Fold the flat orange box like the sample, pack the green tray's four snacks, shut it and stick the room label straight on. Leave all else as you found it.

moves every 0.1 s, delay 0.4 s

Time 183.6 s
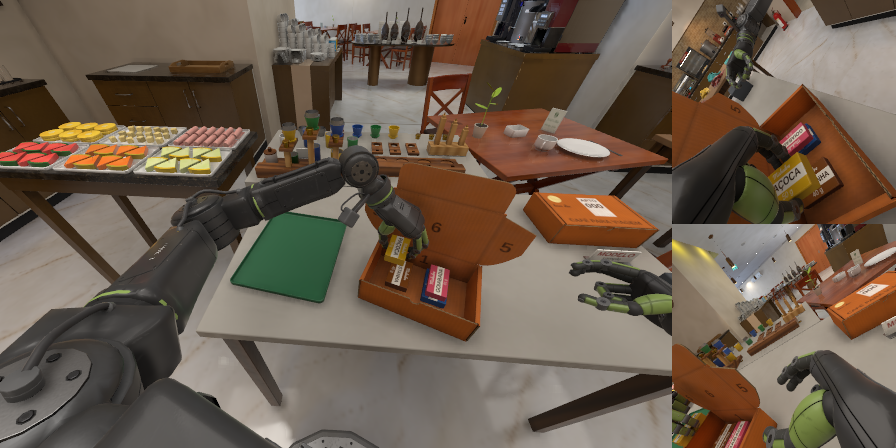C542 R613600310415531542545500590052t515513624i524581625m506580625r490540566l479539559e624579195 L540608342507599516409500541040t515482624i524427626m506427626r490457556l478458551e445578332 E525542

hold
L499499500
L499506500
L499516501
L500524502
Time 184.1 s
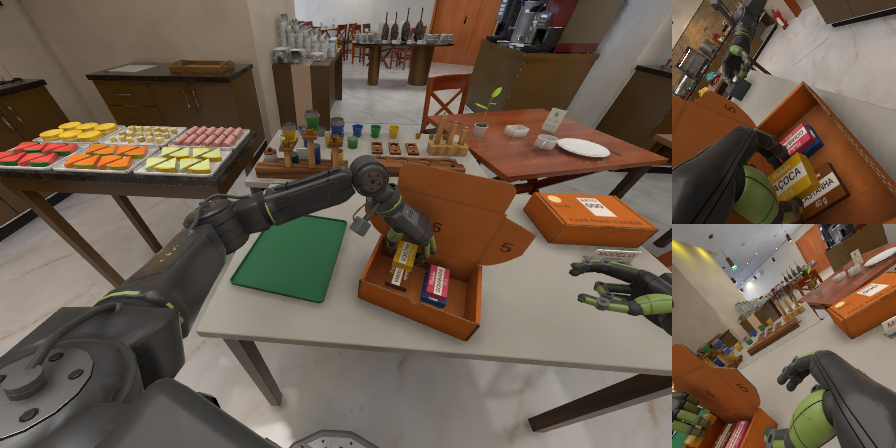C542 R613600310415531542545500590052t515513624i524581625m506580625r490540566l479539559e624579195 L542610341507598516409500541040t515482624i524427626m506427626r490457556l478458551e446579331 E525542

L500527502
L500524501
L499516500
L499509500
hold
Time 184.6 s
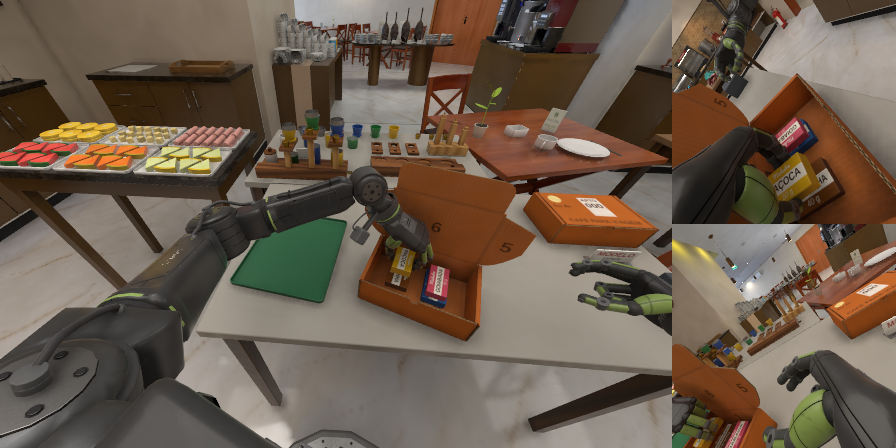C542 R613600310415531542545500590052t515513624i524581625m506580625r490540566l479539559e624579195 L543619342507599516409500541040t515482624i524427626m506427626r490457556l478458551e446583330 E525542

hold
hold
Lt500493499i499504499m500503499
Lt501500500i500501500m500501500
Lt500502500i500498500m500498500
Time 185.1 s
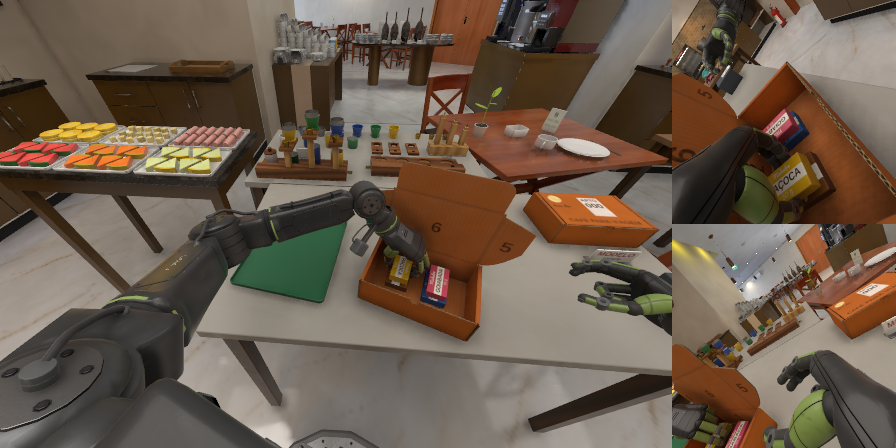C542 R613600310415531542545500590052t515513624i524581625m506580625r490540566l479539559e624579195 L543625343507598516409500541040t515482624i524427626m506427626r490457556l478458551e446586329 E525542

Lt500504500i500496500m500496500
Lt500506500i500491500m500491500r500501502l500501501
Lm500493500r500500504l500502505
Lt500502500i500496500m500496500r500501504l500501504
Ll501502504
Lr500503504l501501504
Lt500499500r500502505l501501504
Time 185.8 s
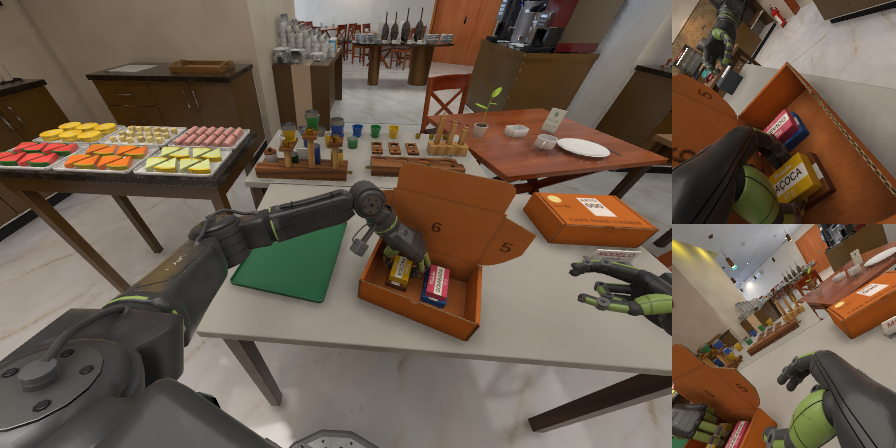C542 R613600310415531542545500590052t515513624i524581625m506580625r490540566l479539559e624579195 L543624343507598516409500541052t515488625i524420626m506420626r490457557l478459551e446586329 E525542

Ll500499503
Ll500500502
L499491500r500500501l500500501
L499478500r500500501
L498475491498498498500t500488500i500512500m500512500
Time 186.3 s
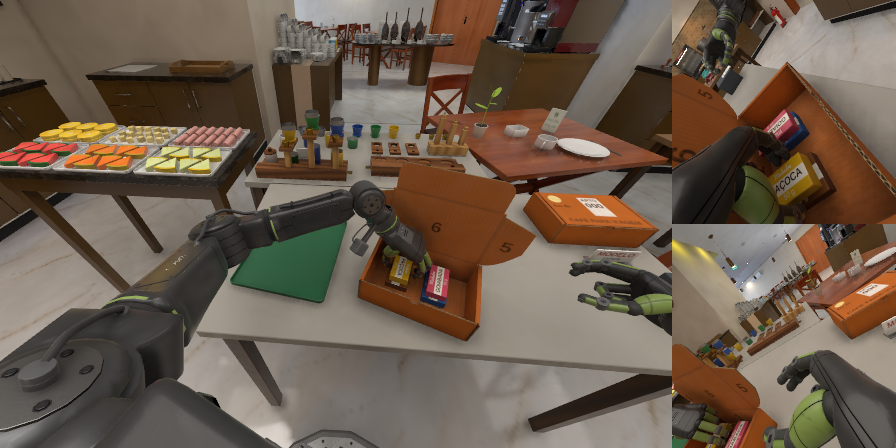C542 R613600310415531542545500590052t515513624i524581625m506580625r490540566l479539559e624579195 L543624343507598516409500541055t515488625i524418626m506418626r490460564l479461558e446586329 E525542

L496485476494493494500e485501498
R498500511 L495497465490490492500t500488500i500512500m500512500e477508494
R496504531e496520531 L496503463489489491500t500496500e477515490
R495508546 L497513472489488491500t500497500e479520487
R496509551 L497526486489488491500t500496499i499503499m500503499
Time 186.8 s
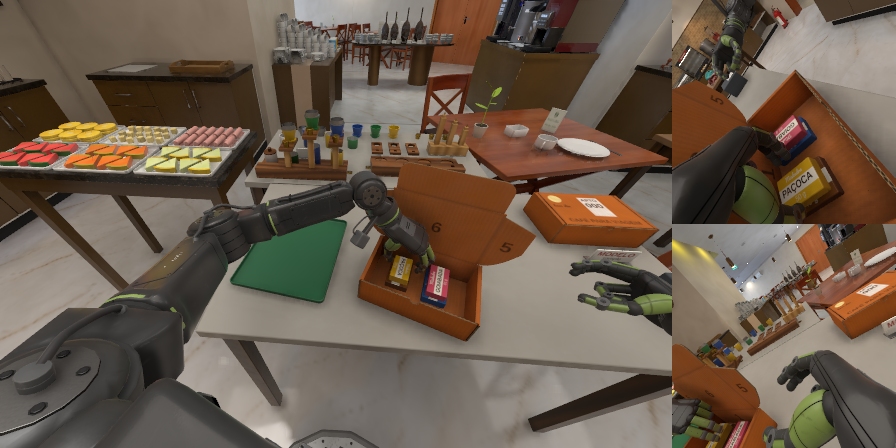C542 R613600310415531542545500590052t515513624i524581625m506580625r490540566l479539559e624579195 L543617340509599514408503539044t515483625i524424626m506424626r490460566l479461560e443584329 E525542

R493508549500501500500 L498529496492491492500t500498500i500500499m500500499
R485507545 L498522499
R474505536 L498515499i500499500m500499500
R462503526 L499513499500500500500
R463501507 L500510499
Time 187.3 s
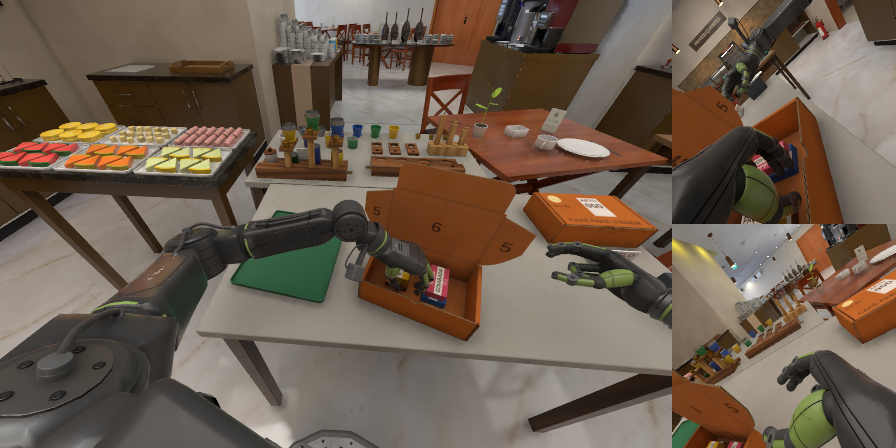C542 R612604330415531542544500590052t515513624i524581625m506580625r490540566l479539559e621588218 L542625326523597497404524516025t516473624i524434625m506433625r490460566l479461560e432594323 E525542

R477500486e506498484 L499509499t499501500
R490501474e509496473
R490503473e508497473 L501508498
R487505477e505499478 Lt498504501
R484505483t500497500
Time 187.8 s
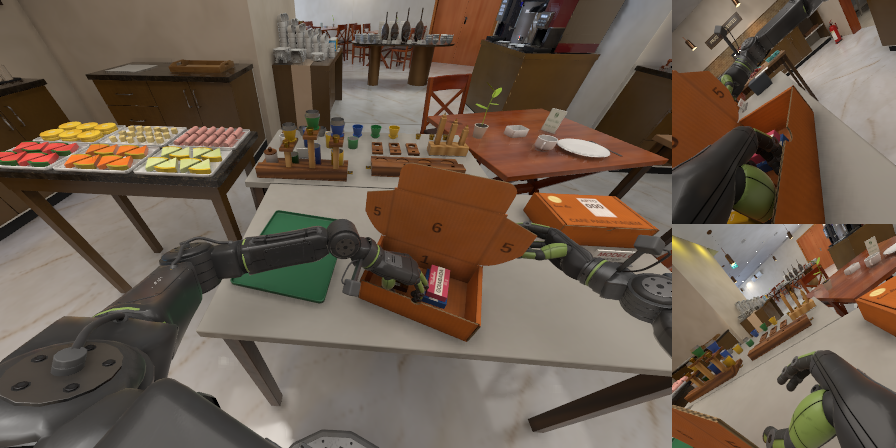C542 R598606343415531543545500589052t515513624i524581625m506580625r490540566l479539559e620590224 L542630326526596496405526514024t516472624i524433625m506432625r490460566l479461560e432596321 E525542

R482501489t499494501 Lt498504501
R481495493t499491501 Lt498505501
R481490497i500499500
R482488500t501489501 Lt497505501
R484488503t501501500
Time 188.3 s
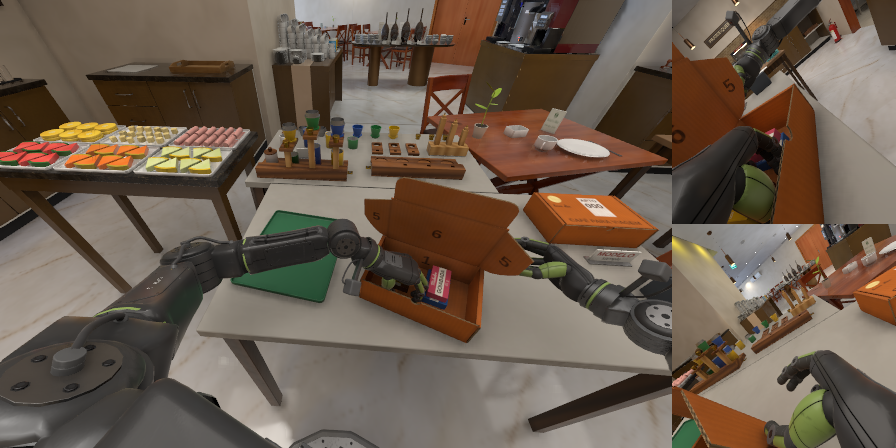C542 R592608332415531543546500589045t516520624i524581625m506580625r490540566l479539559e622588214 L542630326526597496404526514024t516472624i524433625m506432625r490460566l479461560e432596322 E525542

R485488504t502510499i499496500m500497500r500500498l500501499
R487489505t503518497i499494499m500494499r500500497l501500497
R489489505t503521496i499491499m500491499r500500497l501501497 Lt497506501
R490491505t502514497r500500497 Lt497506502
R491495505t502513497i500493499m500494499r500500497l501501498 Lt496506502
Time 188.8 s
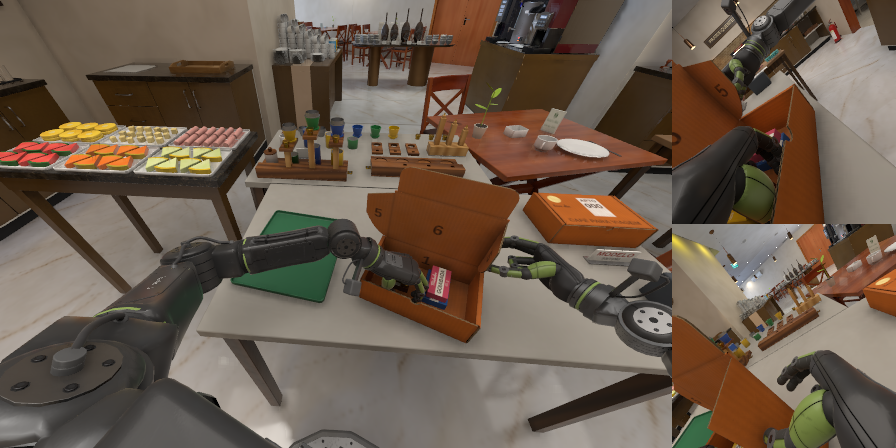C542 R583603332415531543545500589051t513514625i524580625m506580625r490540566l479539559e624583215 L542630326526597496404526514025t516472624i524433625m506432625r490460566l479461560e432596322 E525542

R491498506t502505499i500496499m500497499r500500497l500500498
R491498506t502508499i500492499m500493499r500500497l500500498 Lt496507501
R492498505t502508499i500492499m500493499r500501497l500500498 Lt497507501
R493498504t502508498m500492499l500501498
R493498504t503509497i499493499m500493498r500501498l500501498
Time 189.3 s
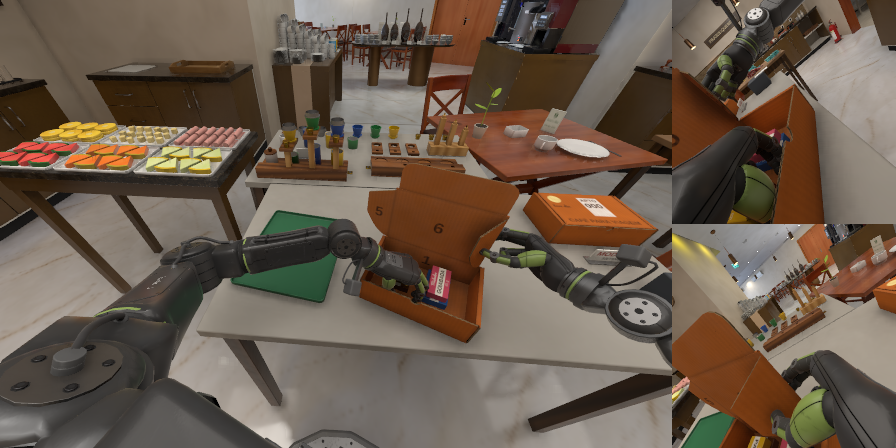C542 R579600334415531543545500589023t514534621i523572624m506572624r490540561l479540555e625578219 L542630326526597496404526514025t515473624i524433625m506432625r490460566l479461560e432596322 E525542

R494498504t503509498m500493499r500501498l500501498 Lt498507501
R494498503i499495499
Ri500495499m500495499r499501499l500501499
R495499500t502506499i500495500m500494499r499501499 Lt498508501
R494499498i500495500m500494499r500502499
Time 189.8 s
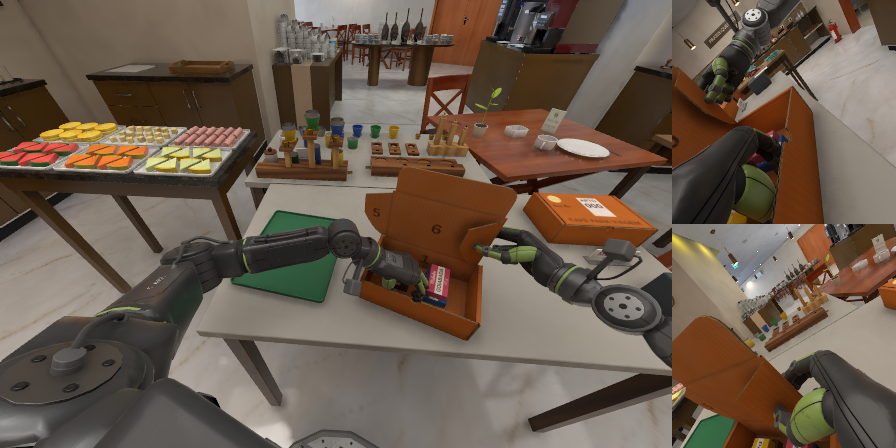C542 R576599337415531543545500589010t514540620i523564624m506565623r490541558l478541552e624577222 L542630326526597496404526514025t514473624i524433625m506432625r490460566l479461560e432596322 E525542

Rt502506498i500495499m499494499
Rt502508498i500494499m499492498 Lt499507501
Rt502508497 Lt499507501
hold
R495499500t503510496i499494498m500491497
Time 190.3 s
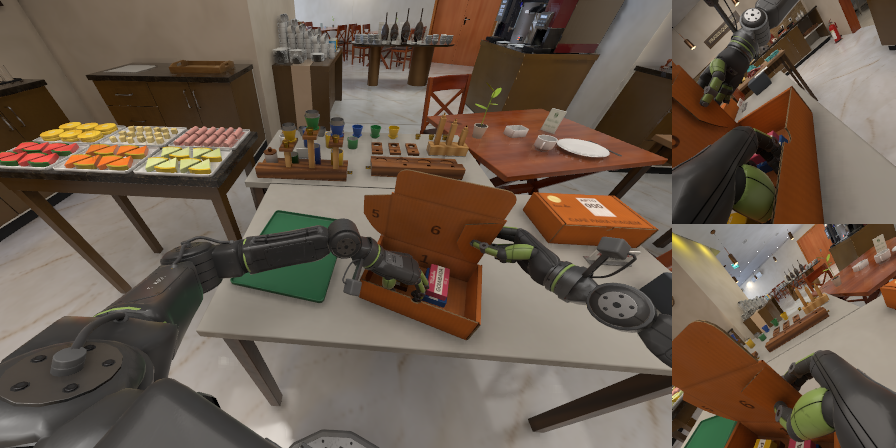C542 R575599337415531543546500589004t515543621i523561624m506563623r490543556l478542551e625575222 L542630326526597497404526514026t514474624i524433625m506432625r490460566l479461560e432596322 E525542

hold
Lt500507501
hold
hold
Lt500507502
hold
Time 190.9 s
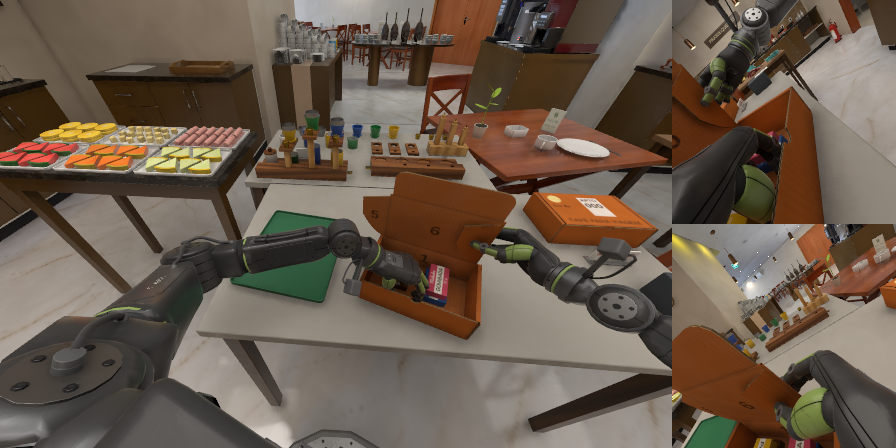C542 R575599337415531543546500589003t514543621i523560624m506562624r490543556l478542551e625575222 L542630326526597497404526514026t515474624i524433625m506432625r490460566l479461560e432596322 E525542

hold
hold
hold
Lt501508501
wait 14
Rt504509497
hold
hold
hold
hold
Lt501507501
hold
hold
hold
hold
hold
hold
hold
Lt502506502
hold
hold
hold
hold
hold
hold
Lt501507501
hold
Rm499490496
hold
hold
Lt501507501
Rt503507497i499496498m500493497
Rt501502499i500499499m500497499
R495499500500499500500t500499500i500501500m500501500
Rt500497500i500503500m500503500
R496499500t500495500i500505500m500505500
Rt501477502i500518501m500517501r500498504l501498502 L498509498
Rt502472502i500520501m500519501l500499503
Rt502472501i500518500m500516500r500498507l501498506
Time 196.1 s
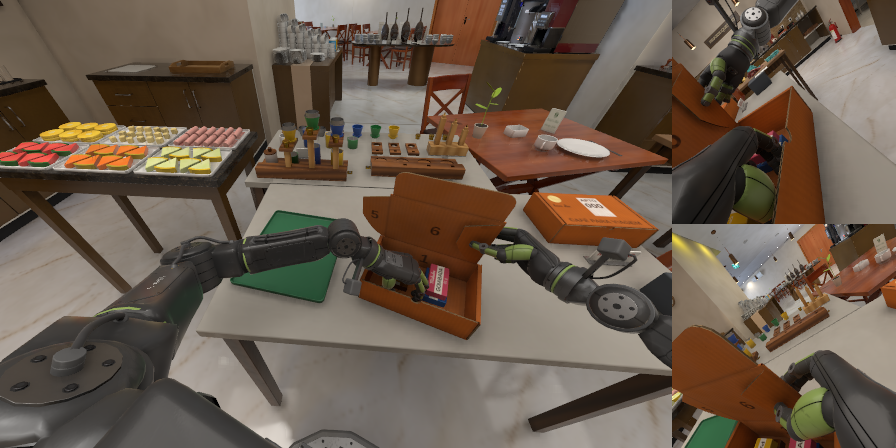C542 R574599337415531543545500589007t514541622i523562624m506564624r490543556l478542551e625575222 L542630326526597497404526514026t515473624i524433625m506432625r490460566l479461560e432596322 E525542

Rt502480499i500505500m501502500l500499504
Rt501494500i501496500m501495500r499500505
Rt499505500r499500504l500500502
Rt499510501i500495500m500496500r500500504
Ri500498500r500500504 Lt501508501
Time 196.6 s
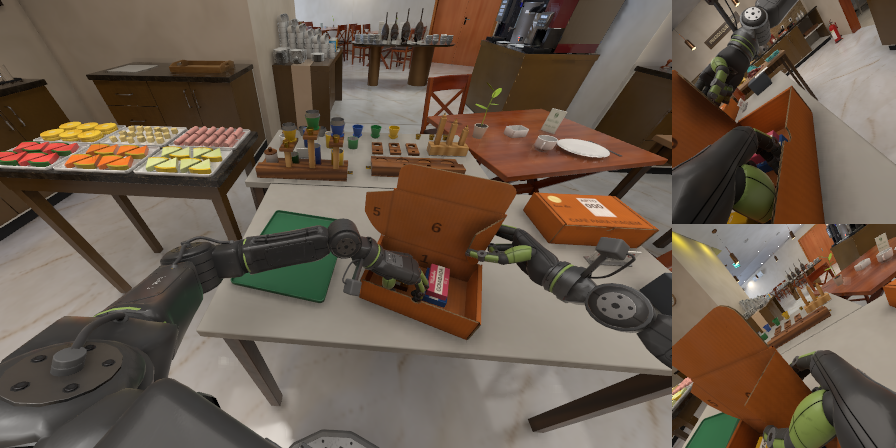C542 R574599337415531543545500589061t516508624i523584625m506584625r490541562l479540556e625575223 L542630327526597497405526514025t515473624i524433625m506432625r490460566l479461560e432596322 E525542

Ri499497500m500496500r500500501l501500501
Rt500511499i499492499m499492498r500500497l501500499
Rt501519498i499488499m499489497r500500497l501500497
R500499499r500500497 Lt501508502
R502500495t500519498i499488499m500488498r500500497
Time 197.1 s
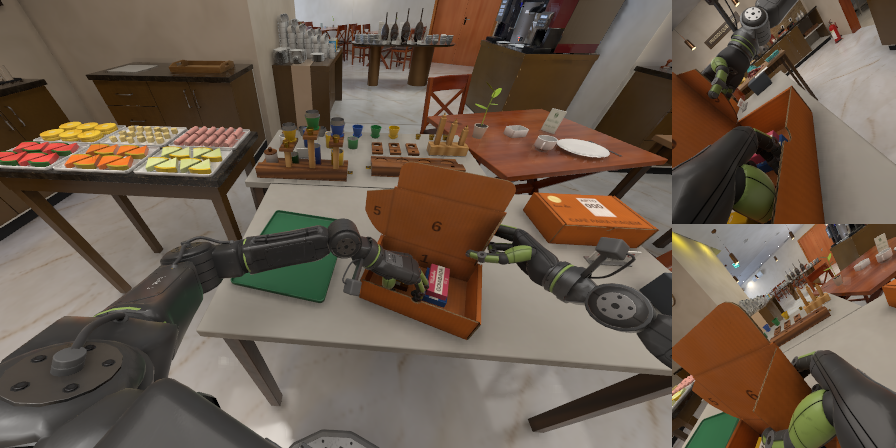C542 R574599337415531543545500589053t516511624i524580625m507579625r490540567l479540558e625575223 L542630327526597497405526514025t515473624i524433625m506432625r490460566l479461560e433596322 E525542

R505500491i499488498r500500497l500500498
R510501487m500488497r500500497l500500498
R514502485t499516498r500500497l500501498 Lt500511502
R517507485
R519513486t498518498r500500497l500501498 Lt498516502
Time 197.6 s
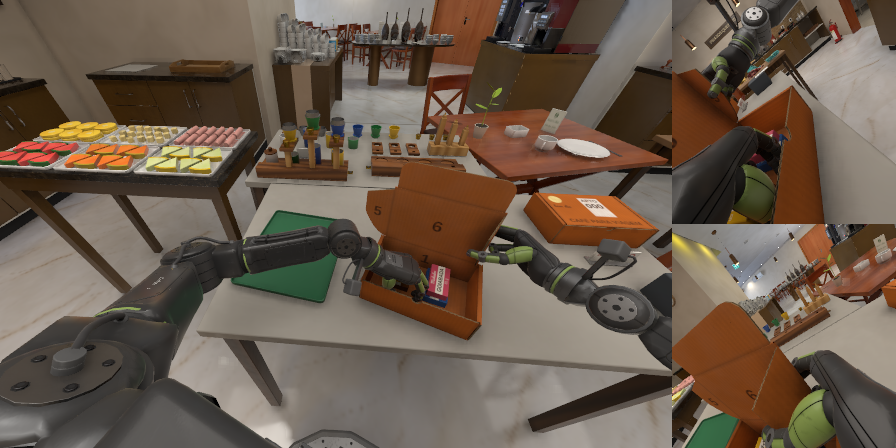C542 R575599335415531543545500589050t517514624i524579626m507579626r490540563l479540555e625576221 L543630326526596496405526514023t516471624i524433625m506432625r490460566l479461560e433596322 E525542

R522518490 Lt497517502
R525519491t494521497r500501497l500501498 Lt497517502
R536516484t496523497i498487498m498487497e497512480 Lt496517502
R545511477e499505474 Lt496517502
R533505482
